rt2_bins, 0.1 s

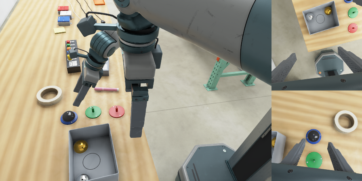R 872 -121 115, 47 5 -88, 10 -100 0, 68. L 679 151 342, 0 0 -100, 0 -100 0, 128. Camera 722 447 679, -11 -72 -69, -99 10 5

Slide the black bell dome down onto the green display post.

0 135 131 117 128 128 128 120 128 128 128 128 128 128 0
